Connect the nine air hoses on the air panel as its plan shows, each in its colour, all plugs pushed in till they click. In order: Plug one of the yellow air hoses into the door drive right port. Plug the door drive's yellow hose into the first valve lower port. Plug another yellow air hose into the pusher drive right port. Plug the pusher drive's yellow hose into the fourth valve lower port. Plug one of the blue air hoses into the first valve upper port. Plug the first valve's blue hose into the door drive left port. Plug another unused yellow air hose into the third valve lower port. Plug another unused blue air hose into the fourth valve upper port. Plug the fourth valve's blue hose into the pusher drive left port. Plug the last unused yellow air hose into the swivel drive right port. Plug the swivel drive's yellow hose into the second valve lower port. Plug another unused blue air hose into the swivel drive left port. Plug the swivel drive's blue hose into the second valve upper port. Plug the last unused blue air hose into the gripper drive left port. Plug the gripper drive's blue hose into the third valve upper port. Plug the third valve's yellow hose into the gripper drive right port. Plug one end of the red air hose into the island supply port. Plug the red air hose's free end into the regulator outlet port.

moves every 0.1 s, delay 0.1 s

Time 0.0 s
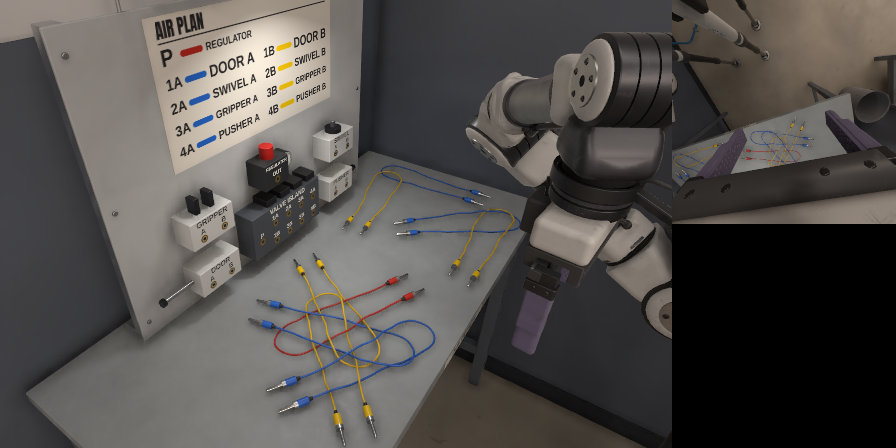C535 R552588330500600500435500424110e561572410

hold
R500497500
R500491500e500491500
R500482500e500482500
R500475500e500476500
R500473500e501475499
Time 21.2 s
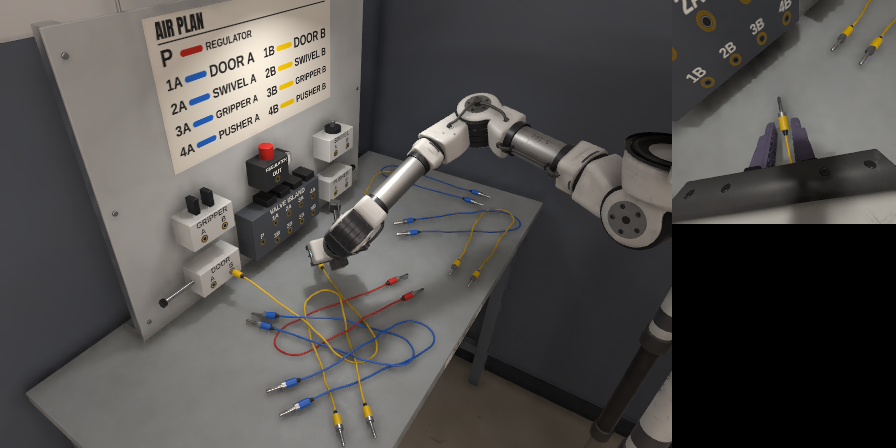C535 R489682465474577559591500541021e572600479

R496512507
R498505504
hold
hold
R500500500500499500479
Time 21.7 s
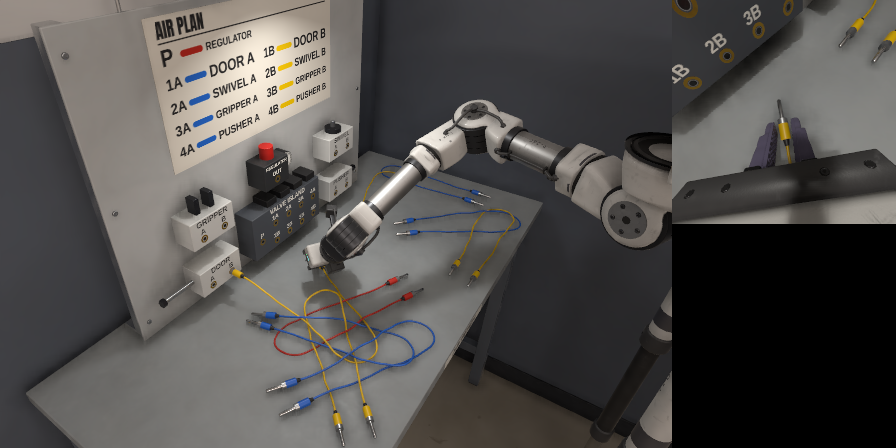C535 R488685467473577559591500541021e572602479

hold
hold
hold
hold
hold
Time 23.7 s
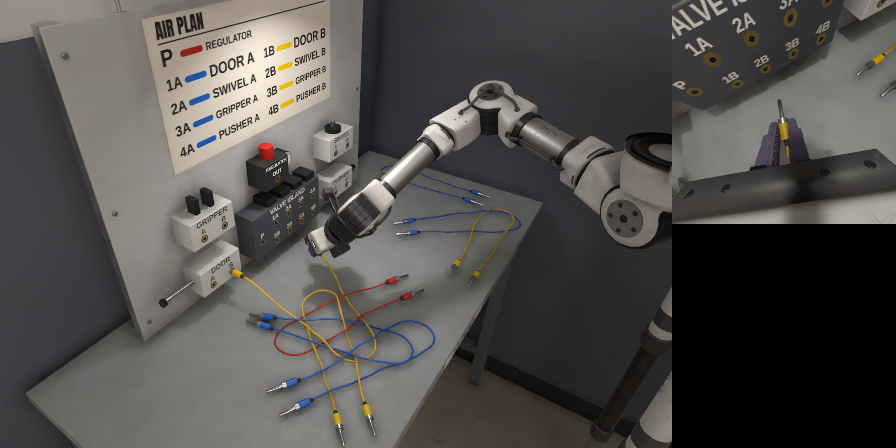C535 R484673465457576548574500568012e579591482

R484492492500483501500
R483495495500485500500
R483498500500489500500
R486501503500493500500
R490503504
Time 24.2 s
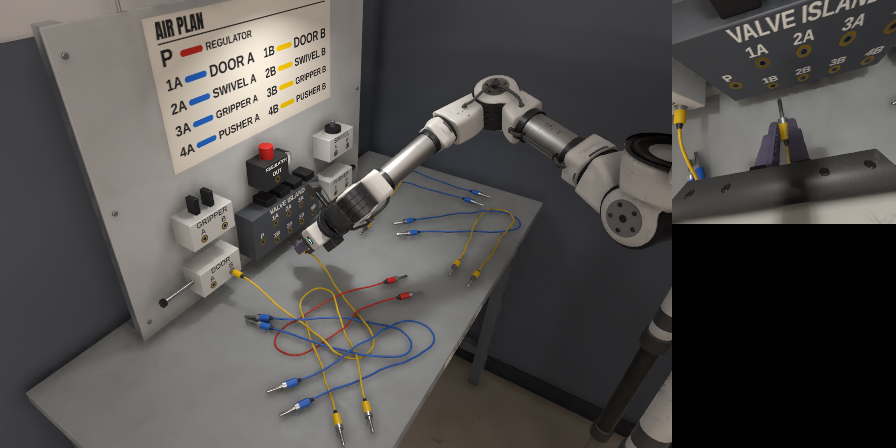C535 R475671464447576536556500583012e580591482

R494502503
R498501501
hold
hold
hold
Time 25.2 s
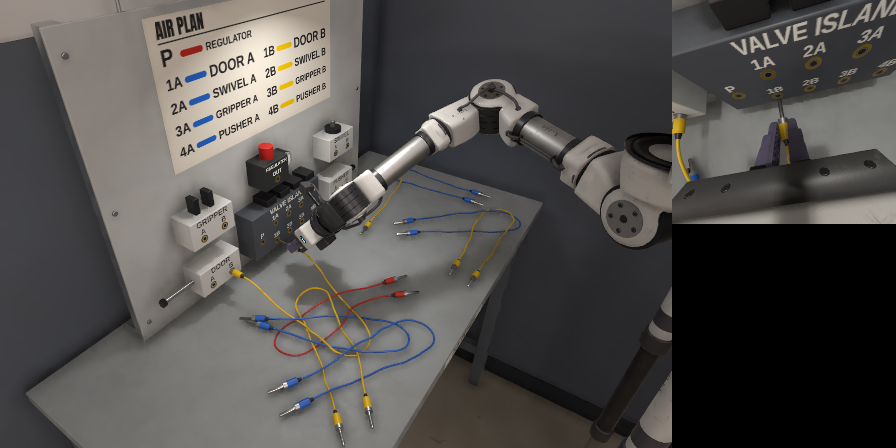C535 R471672466446576537556500583012e578592482

R489499507e495499497
R488499509e493500496
R487500509e495501497
R486500510e495502497
R487500509
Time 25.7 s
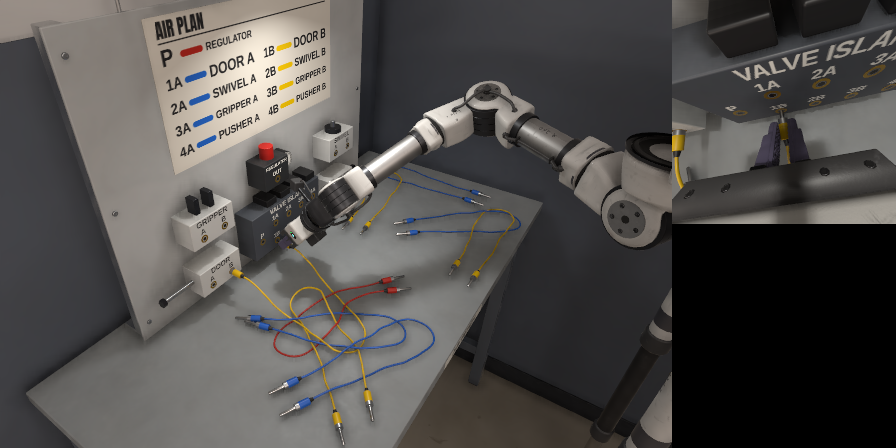C535 R467671469447576536556500583012e576592480

R487501509
R492501506
hold
hold
hold
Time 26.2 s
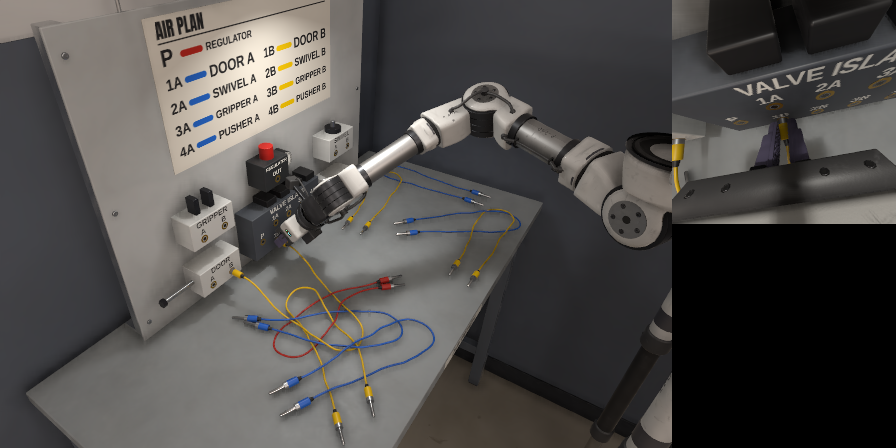C535 R465671470447576536556500583012e574593479

R498500503500500501500
R501500501500500500500
hold
R501500500
hold
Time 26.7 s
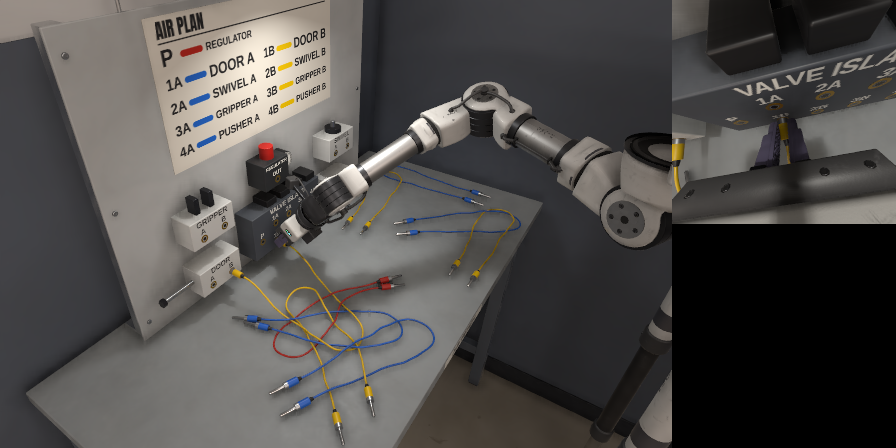C535 R465671470447576536556500583012e575593480

hold
hold
hold
hold
hold
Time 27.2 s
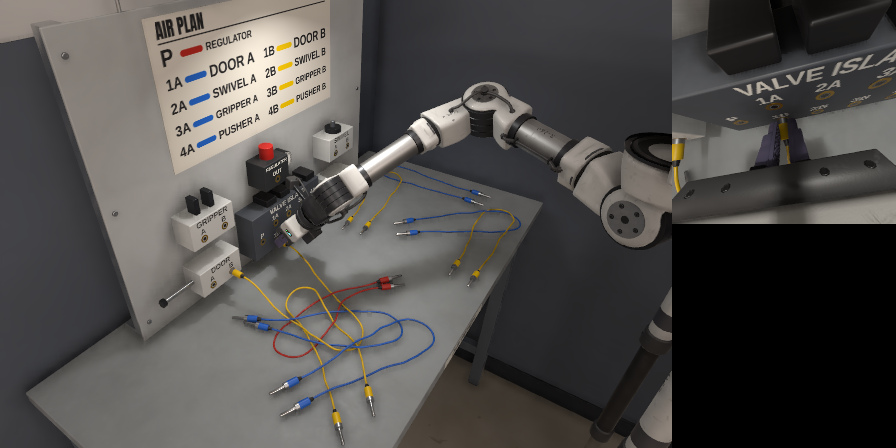C535 R465671470446576536556500583012e575593480

hold
hold
hold
hold
hold
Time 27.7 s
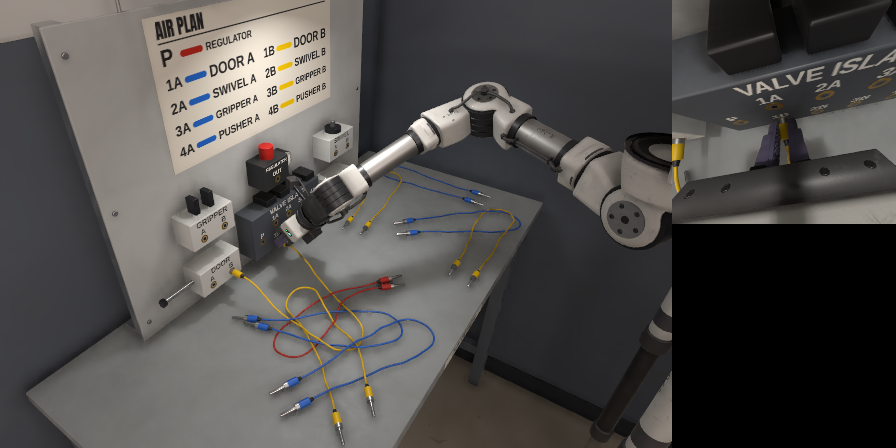C535 R465671470446576536556500583012e575593480

hold
hold
hold
hold
hold
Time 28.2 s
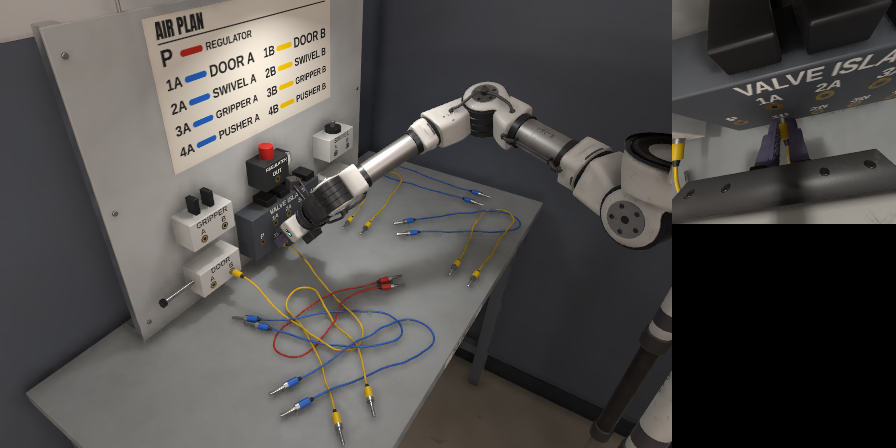C535 R465671470446576536556500583012e575593480

hold
hold
hold
hold
hold
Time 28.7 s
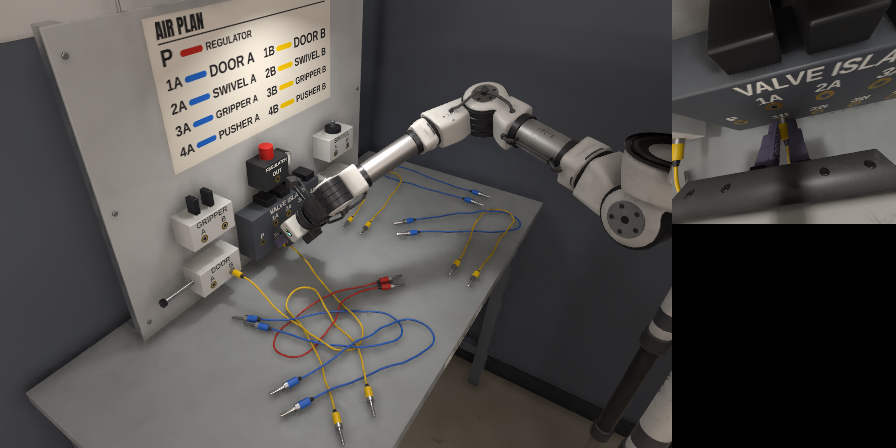C535 R465671470446576536556500583012e575593480

hold
hold
hold
hold
hold
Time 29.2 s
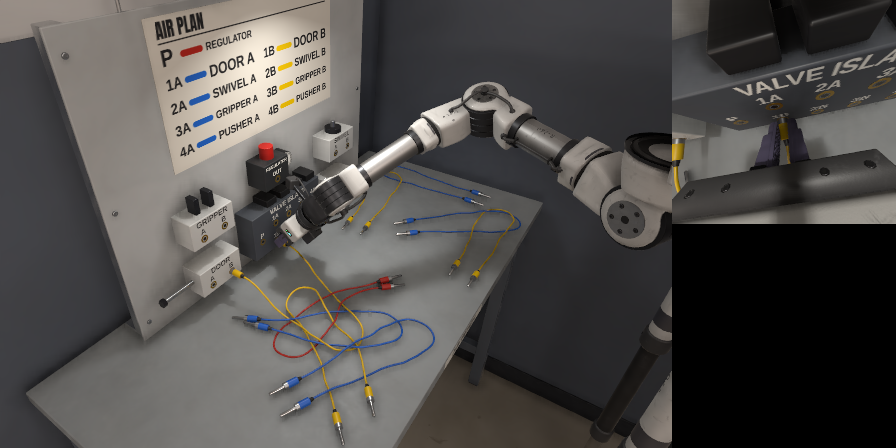C535 R465671470446576536556500583012e575593480

hold
hold
hold
hold
hold
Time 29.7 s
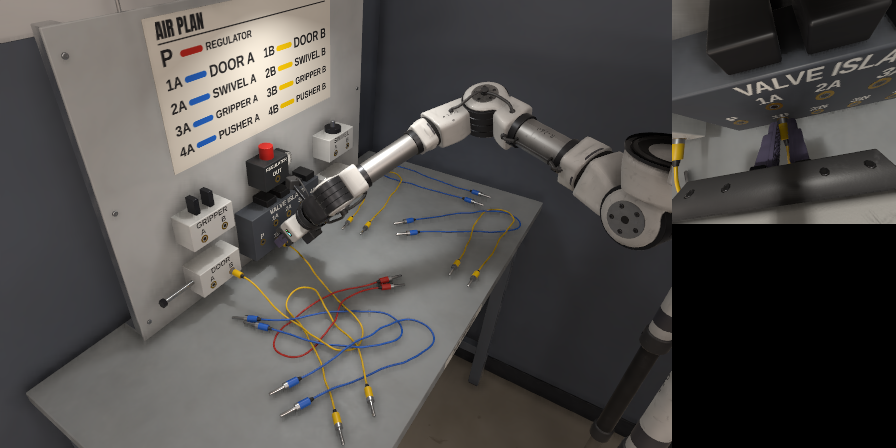C535 R465671470446576536556500583012e575593480

hold
hold
hold
hold
hold
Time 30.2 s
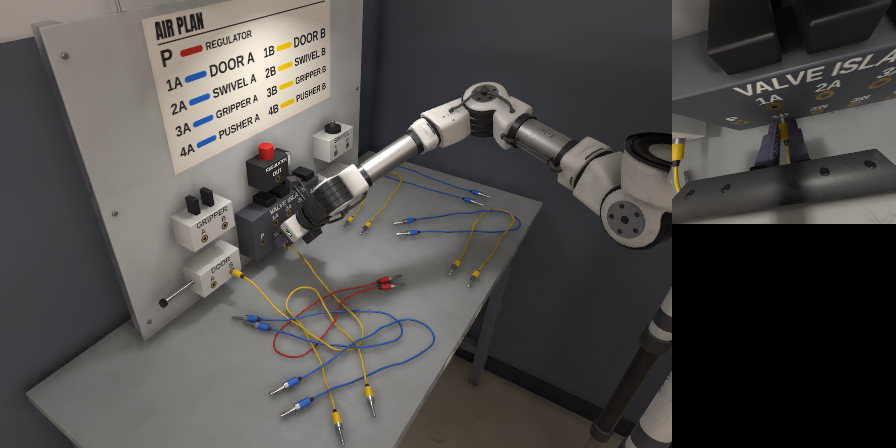C535 R465671470446576536556500583012e575593480

hold
hold
hold
hold
hold
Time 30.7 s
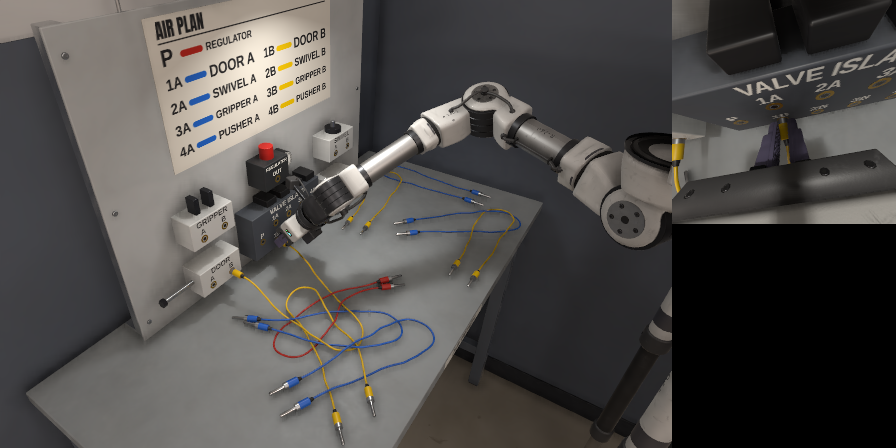C535 R465671470446576536556500583012e575593480

hold
hold
hold
hold
hold
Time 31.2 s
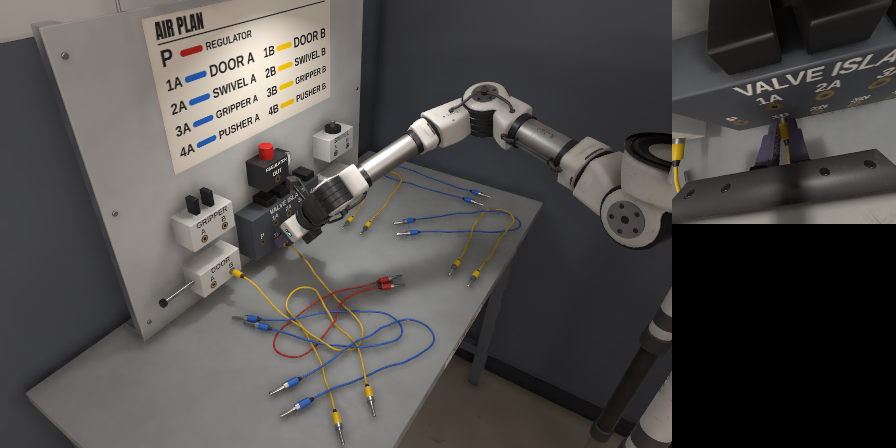C535 R465671470446576536556500583012e575593480

hold
hold
hold
hold
hold
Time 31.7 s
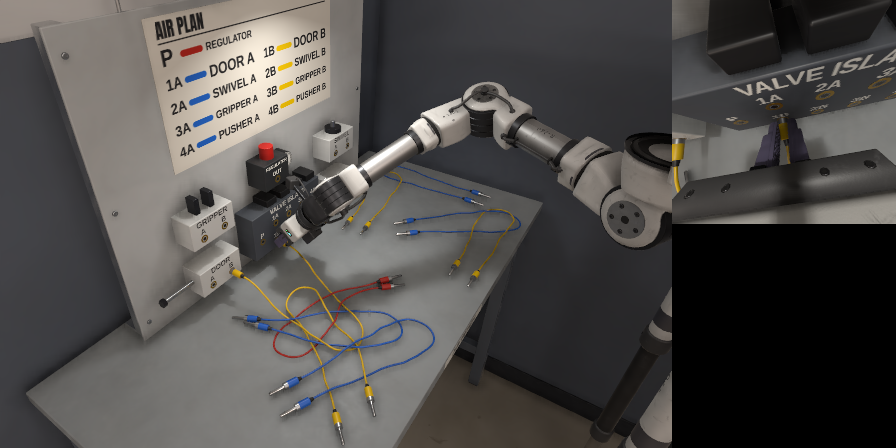C535 R465671470446576536556500583012e575593480

hold
hold
hold
hold
hold
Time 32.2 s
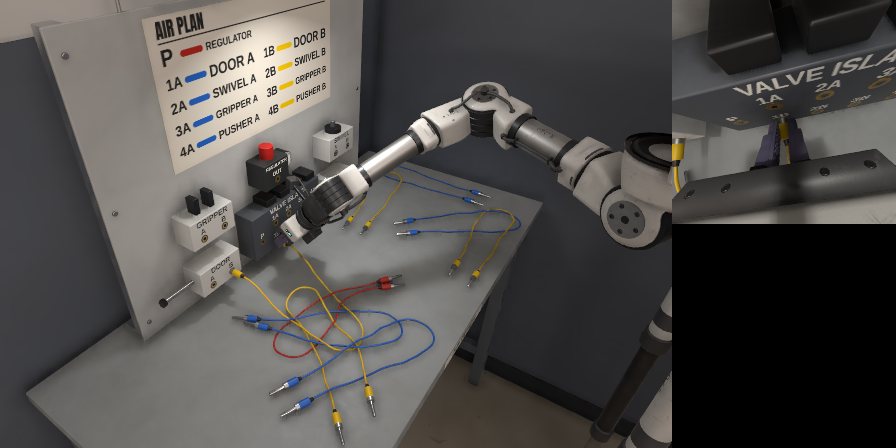C535 R465671470446576536556500583012e575593480

hold
hold
hold
hold
hold
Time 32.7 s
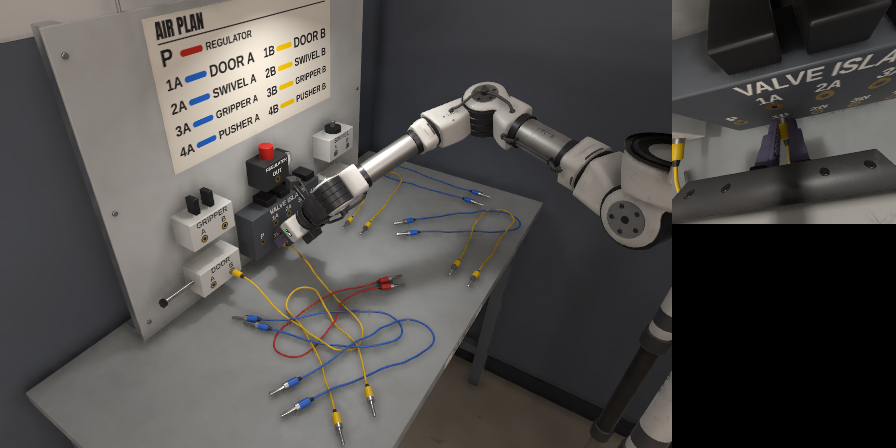C535 R465671470446576536556500583012e575593480

hold
hold
hold
hold
hold
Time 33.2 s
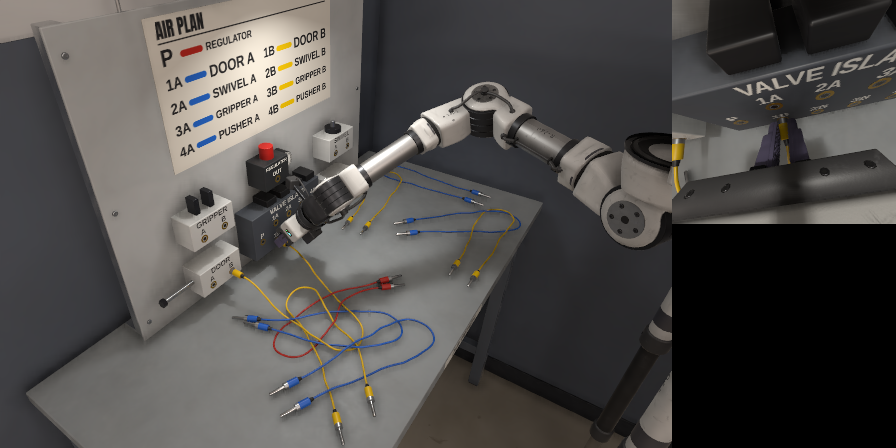C535 R465671470446576536556500583012e575593480

hold
hold
hold
hold
hold
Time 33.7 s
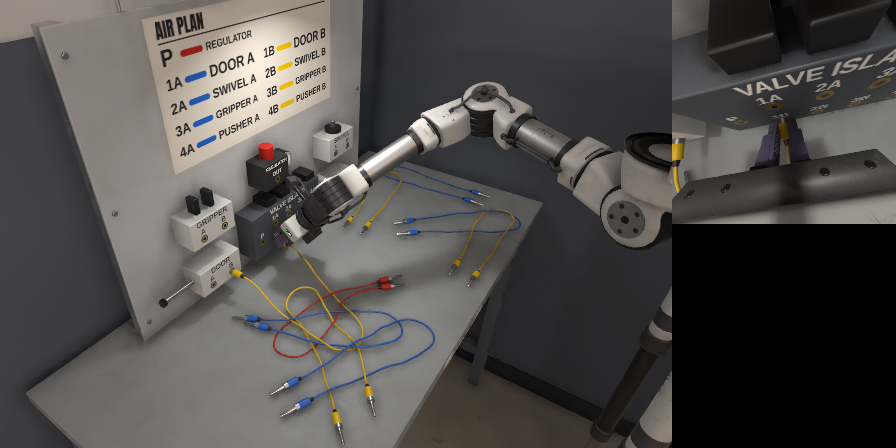C535 R465671470446576536556500583012e575593480

hold
hold
hold
hold
hold
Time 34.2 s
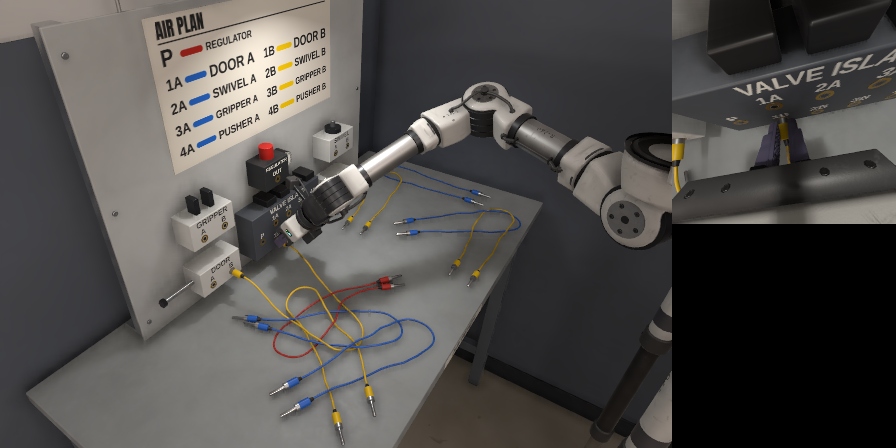C535 R465671470446576536556500583012e575593480

hold
hold
hold
hold
hold
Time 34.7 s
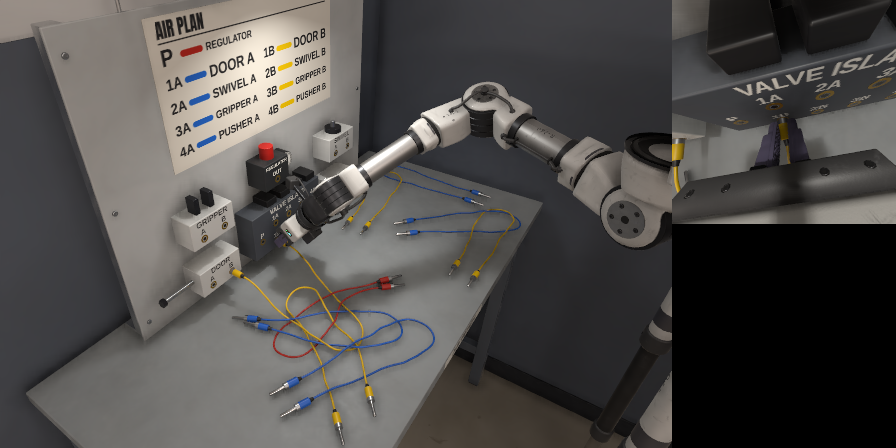C535 R465671470446576536556500583012e575593480

hold
hold
R501500500500501499515
R501500500500501499510
R501500500500500500500
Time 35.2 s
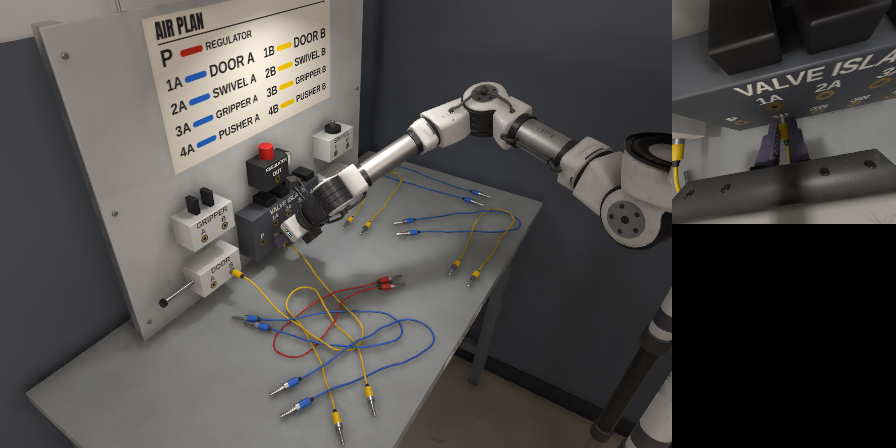C535 R465671470447577537556499583021e575593479

R501500500
hold
hold
R500499499
R502495498
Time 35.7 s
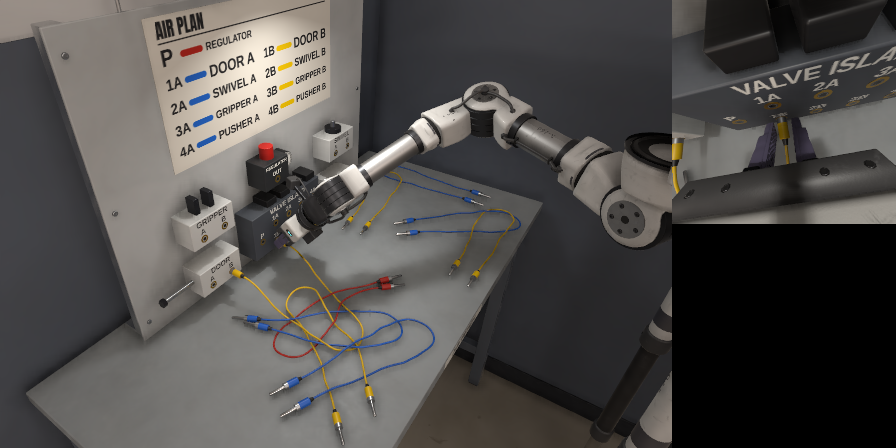C535 R465671470447576536556500583022e575593480

R507491499500499500500
R513487502500495500503
R520485508499491500500
R526487518499486500500
R530491526500481500500e548484517
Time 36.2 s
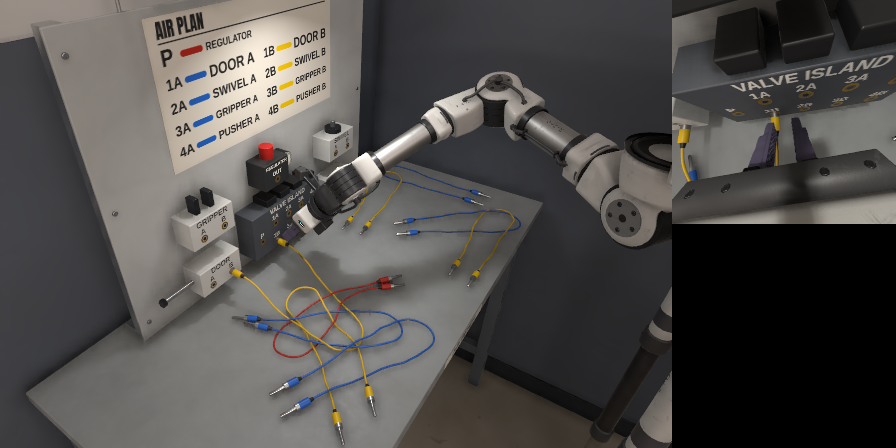C535 R473665473443577529546500589025e586587485

R532499534500477500500e549484514
R532504536500475500500
R529507534499477500500
R525506530499481500500
R523505530500482500500e537528512
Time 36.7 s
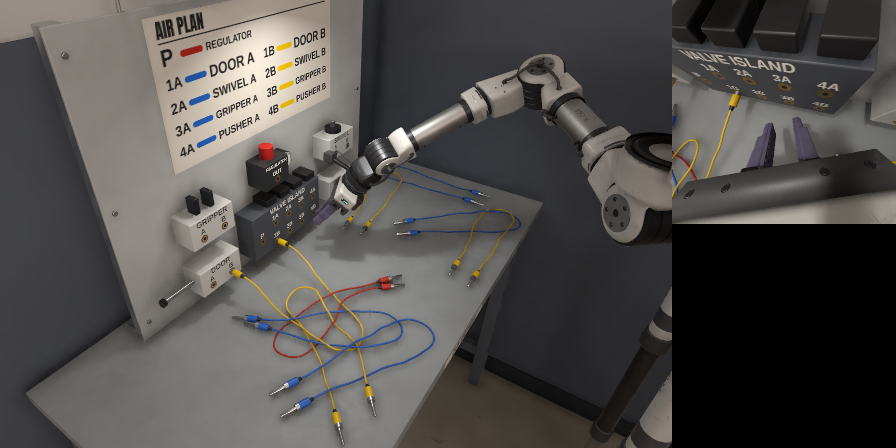C535 R488666490436577505509500600025e607582490

R525505530501481500500e545556515
R527506531500480501500e544567511
R529507533500478501500e533561504
R531509536500475500500
R530511535500475500500
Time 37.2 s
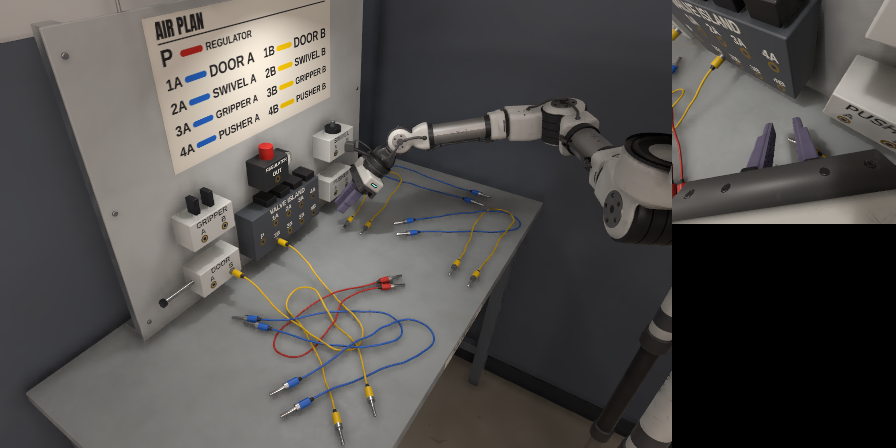C535 R502670507439577482472500596025e625610494

R527513530500478501500
R520513521501484500500
R512510513501489500500
R505506507
R502503503500498500500
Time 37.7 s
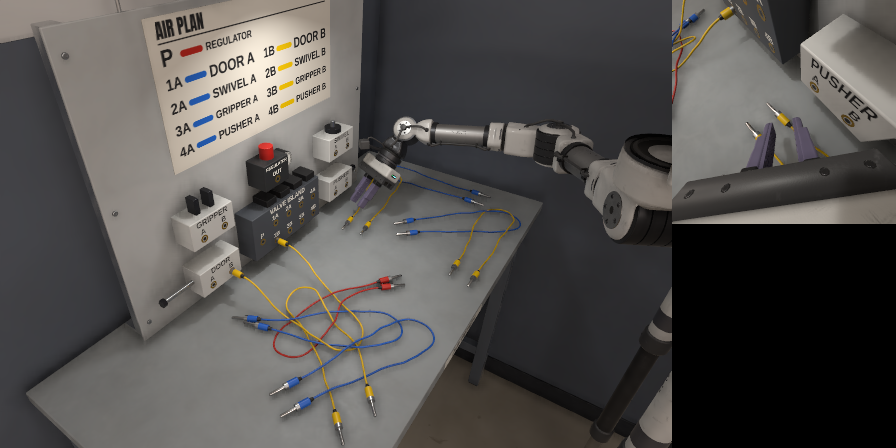C535 R511675517445576467449500586025e623619493

hold
hold
hold
hold
hold
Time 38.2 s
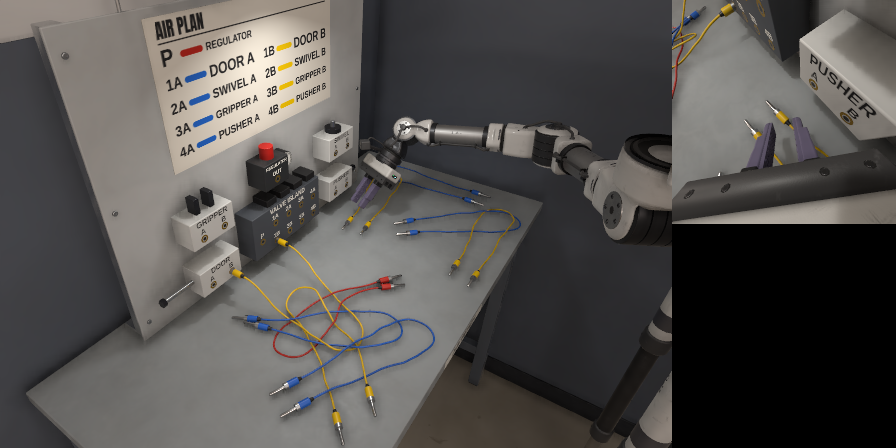C535 R512675518445577467448500586025e623619493

hold
hold
hold
hold
hold
